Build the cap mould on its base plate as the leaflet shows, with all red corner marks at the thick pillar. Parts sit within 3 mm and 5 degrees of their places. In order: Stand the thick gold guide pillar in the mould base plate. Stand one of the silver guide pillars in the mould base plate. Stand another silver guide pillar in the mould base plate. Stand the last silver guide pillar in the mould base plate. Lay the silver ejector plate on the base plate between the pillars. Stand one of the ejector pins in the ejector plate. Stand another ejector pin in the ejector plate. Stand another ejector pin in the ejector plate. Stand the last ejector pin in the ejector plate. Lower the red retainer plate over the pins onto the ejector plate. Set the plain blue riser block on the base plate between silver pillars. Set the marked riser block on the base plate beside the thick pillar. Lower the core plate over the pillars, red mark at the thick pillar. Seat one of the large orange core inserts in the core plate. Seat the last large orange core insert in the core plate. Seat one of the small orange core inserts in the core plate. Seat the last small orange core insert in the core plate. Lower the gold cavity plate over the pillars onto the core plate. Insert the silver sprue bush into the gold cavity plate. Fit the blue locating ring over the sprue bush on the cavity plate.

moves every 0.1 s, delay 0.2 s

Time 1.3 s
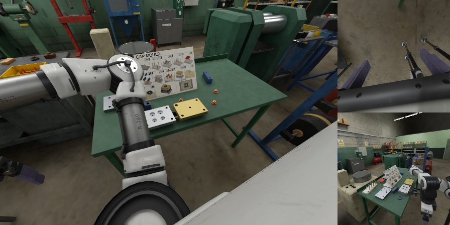C547 R407586261501600500590499543110e471543323 E474547

hold
R500497500
R500490500e500491500
R500482500e500482500
R500478500e500477500
R500480500e500479500
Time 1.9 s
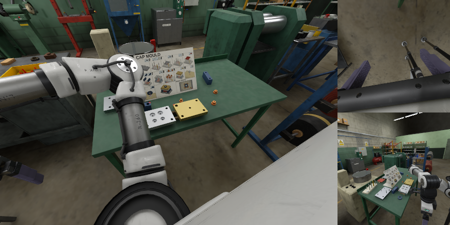C547 R407585261501600500590499543110e471543323 E474547

R500486500e500485500
hold
hold
hold
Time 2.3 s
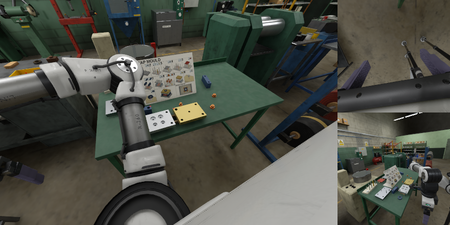C547 R407586261501600500590499543110e471543323 E474547

hold
hold
B504499499
B512496498
B522492496
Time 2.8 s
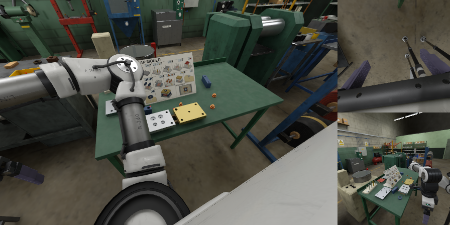C547 R407585262501600500590499543110e471543323 E474547

B532489495
B541486493
B549483492
B555480490
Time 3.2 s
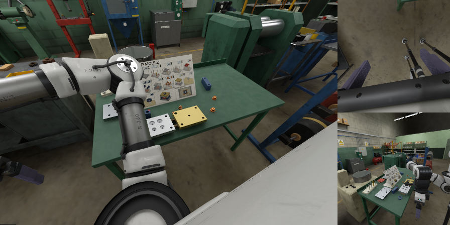C547 R407585262501600501590499543110e471543320 E474547

B560479489
B564478489
B566477489
B567476488
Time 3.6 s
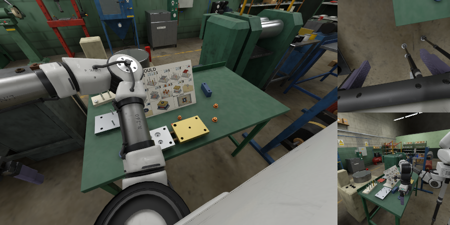C547 R407585261501600500590499543110e471543323 E474547

B565477488
B562478489
B558480490
B552482491
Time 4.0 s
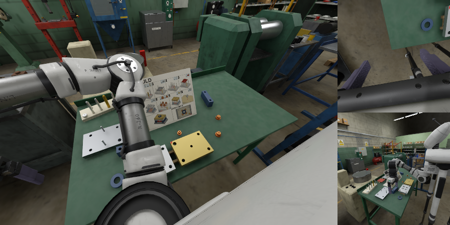C547 R407585261501600500590499543110e471543322 E474547

B545484492
B537487494
B528490495
B518494497
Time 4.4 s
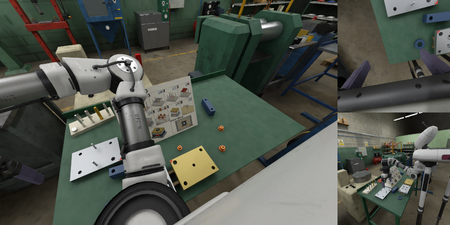C547 R407585261501600500590499543110e471543322 E474547

B508497498
hold
hold
hold
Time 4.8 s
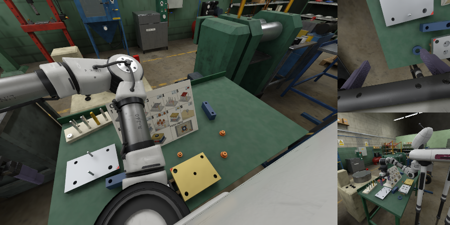C547 R407585261501600500590499543110e471543323 E474547

hold
R500488500500500500460
R500475500500500500460
R501469500500500500460
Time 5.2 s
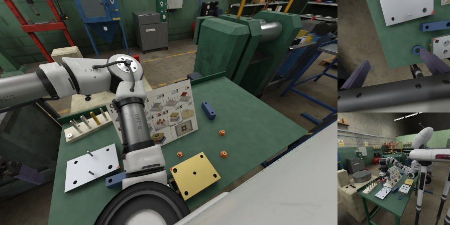C547 R407584261501600500590499543110e471542322 E474547

R501473499500500500460
R500483500500500500460
R499493500500500500463
hold
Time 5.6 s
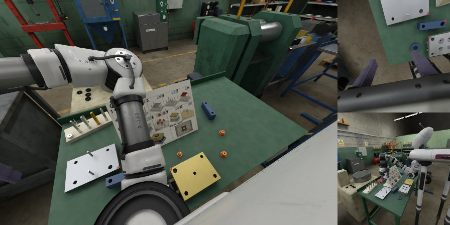C547 R407573261500600500590500543063e471538320 E474547

hold
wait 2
R499499499
R493492496497500503500
R483479490493501509500
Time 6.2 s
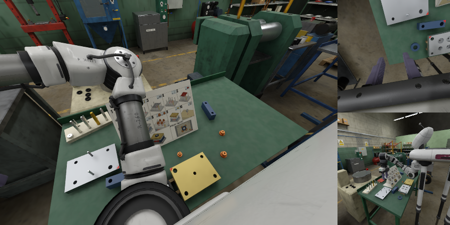C547 R407572261500600500590500543040e471537320 E474547

R472462483488501516500
R464442477483502521500
R460421473478502526500
R461399474472502530500e487503497
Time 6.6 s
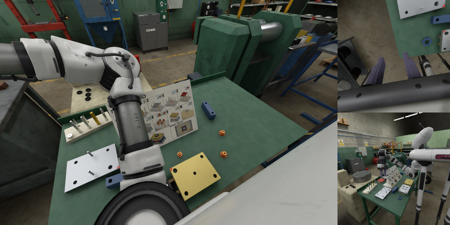C547 R396558255481597485589524539040e469537320 E474547

R468378479467501533500e485505497
R479361491462501535500e485506497
R493351507458500535500e485506497
R509348527455499533500e484506496
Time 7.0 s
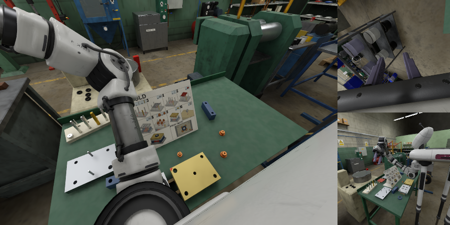C547 R383509247442563449567573515040e463538318 E474547

R521355549454498531500e485507496
R529371568454497528500e486508497
R532392583456497524500e486508497
R531415589459497520500e487508497
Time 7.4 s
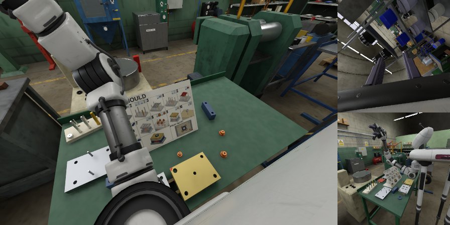C547 R392444268431485429527586456040e457540316 E474547

R526438588463497516500e488508497
R519458579469496513500e490508498
R513474563476497509500e493507499
R507486542484499506500e494505499
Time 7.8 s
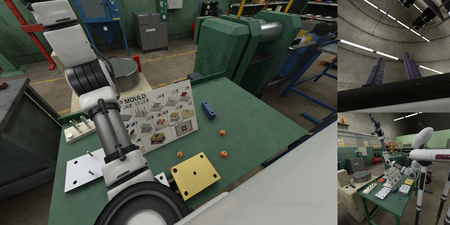C547 R402420302443440444514560421040e453542314 E474547

R504494521492500503500
R501498507
hold
hold
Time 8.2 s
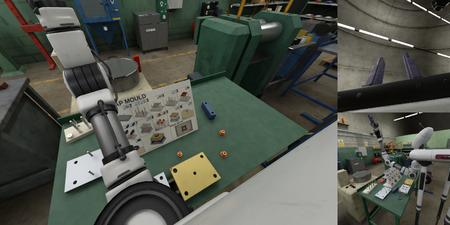C547 R403418310445433450512552416040e451542314 E474547

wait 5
R501499501499500501500
R505495508496500503500
R512487521491501506500
R522478538485502510500e496498497
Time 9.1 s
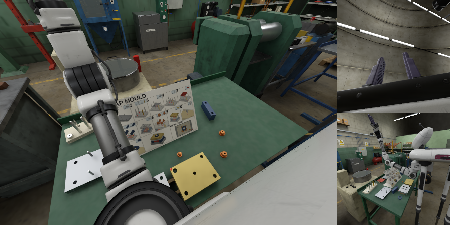C547 R404417310446431451512551415040e451543314 E474547

R533473555479503514500e493498495
R541475572473503518500e492499494
R547483590467503520500e491499494
R550496605462503522500e491500494
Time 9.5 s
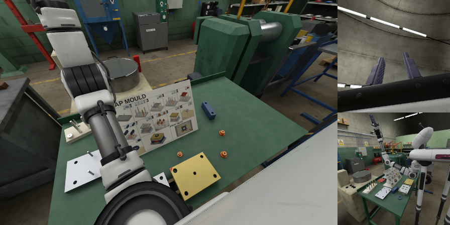C547 R417407332461411476501526403040e449542313 E474547

R549514615459502523500e490500493
R543535619457502522500e489500492
R533555617456501521500e489499492
R521572607456501519500e488501492
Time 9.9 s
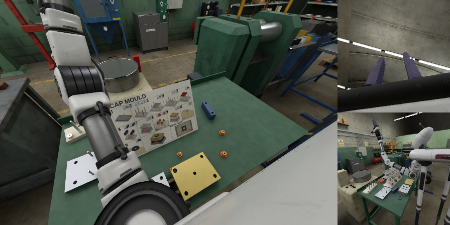C547 R435409372487403522497478403040e446542310 E474547

R508583594457500516500e489501491
R499587576460500513500e489501491
R493583558465500511500e491499492
R488573542471500508500e492499493
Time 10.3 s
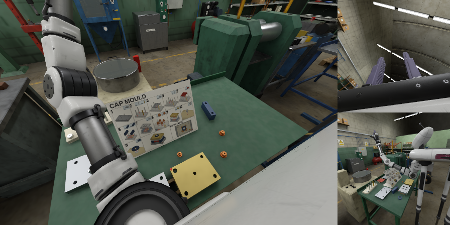C547 R444443417511438577511423437040e441542307 E474547

R489558527478500506500e494499496
R490540516485500504500e496499496
R495521508492500502500
hold
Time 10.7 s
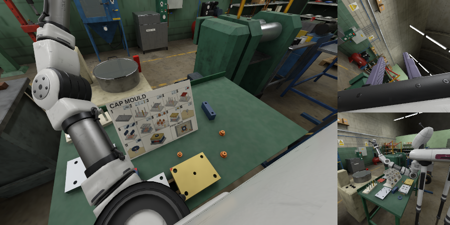C547 R440466430515465592519409462040e439543305 E474547

R501501500499500500500
hold
hold
R500501500499500500500
